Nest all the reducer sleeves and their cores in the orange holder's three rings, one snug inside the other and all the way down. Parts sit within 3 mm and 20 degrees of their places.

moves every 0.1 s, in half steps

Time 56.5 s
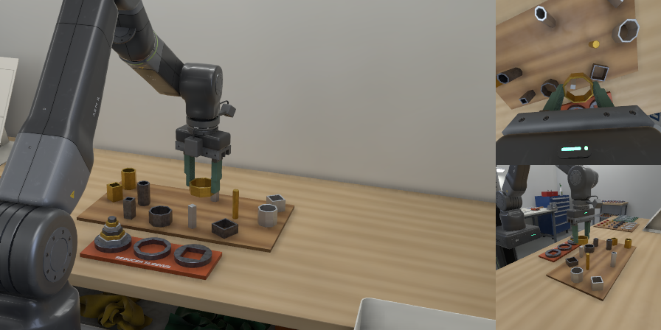C522 R480642574500600501587500451054e446524511

R438506419498480501500
R439520421498482501500
R439538421500482500500
R442554426500484500500
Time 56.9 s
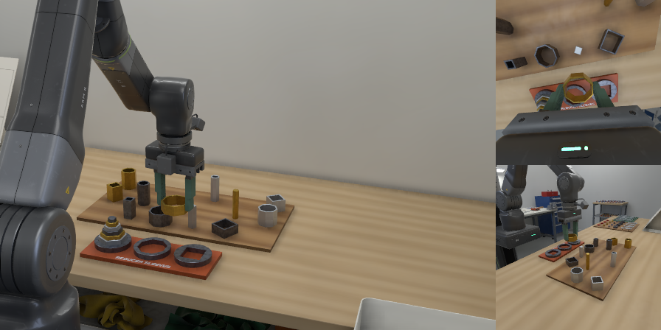C522 R467647558500600501593500463054e440518503

R448560434500484500500
R461552449500488500500
R477532467500494500500
R490514485
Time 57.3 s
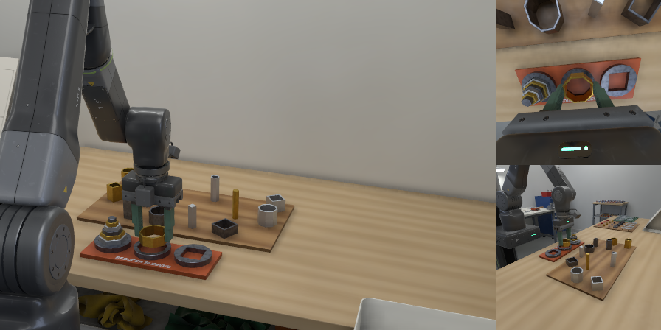C522 R458658547500600501596500472054e437519505

R495504493498498501500
hold
R502498499500500500500
hold
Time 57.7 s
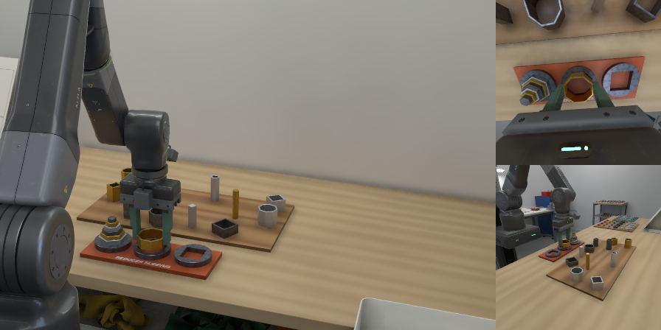C522 R458659546500600500596500472054e436519506

hold
R499498498
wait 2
R500500497
R500504497
R500506497
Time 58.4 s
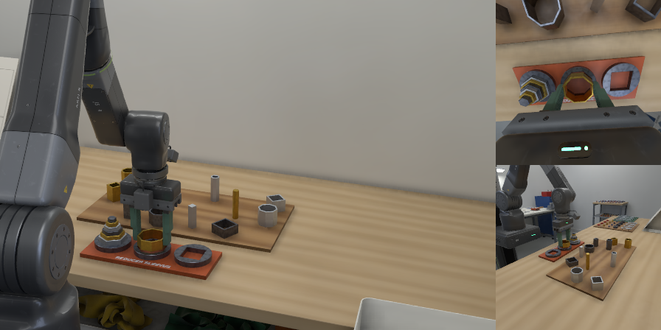C522 R458659546500600500596500472054e437519506

R499506498
R499508498
R499512498
R499516498
